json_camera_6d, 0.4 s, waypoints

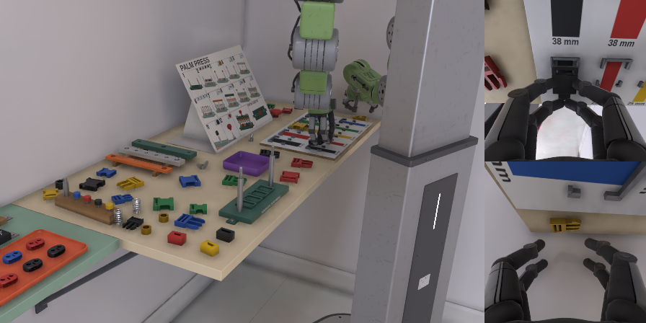R 453 -216 2206, 25 34 91, -93 -16 32, 61, tips 18 -39 147, 18 38 147, -18 38 147, -18 -38 146. L 260 -69 1863, 10 95 30, 46 -31 83, 16, tips 19 15 146, 18 -17 146, -18 -8 142, -18 7 142. Base. Camera 657, 4 -93 -37
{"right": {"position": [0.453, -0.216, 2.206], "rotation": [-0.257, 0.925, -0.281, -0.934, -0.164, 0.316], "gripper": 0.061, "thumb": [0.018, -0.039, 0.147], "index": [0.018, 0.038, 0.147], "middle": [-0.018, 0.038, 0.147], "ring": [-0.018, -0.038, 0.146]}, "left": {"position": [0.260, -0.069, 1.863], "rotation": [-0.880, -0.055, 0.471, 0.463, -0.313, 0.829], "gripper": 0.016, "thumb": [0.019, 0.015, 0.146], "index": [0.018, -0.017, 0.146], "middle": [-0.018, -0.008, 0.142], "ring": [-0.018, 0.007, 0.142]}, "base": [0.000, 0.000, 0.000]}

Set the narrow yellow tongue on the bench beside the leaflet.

{"right": {"position": [0.452, -0.187, 2.218], "rotation": [-0.253, 0.925, -0.282, -0.937, -0.162, 0.309], "gripper": 0.044, "thumb": [0.018, -0.028, 0.147], "index": [0.018, 0.028, 0.147], "middle": [-0.018, 0.028, 0.147], "ring": [-0.018, -0.028, 0.146]}, "left": {"position": [0.256, -0.057, 1.869], "rotation": [-0.880, -0.056, 0.471, 0.463, -0.315, 0.828], "gripper": 0.003, "thumb": [0.019, 0.014, 0.145], "index": [0.018, -0.017, 0.145], "middle": [-0.018, -0.008, 0.143], "ring": [-0.018, 0.007, 0.143]}, "base": [0.000, 0.000, 0.000]}
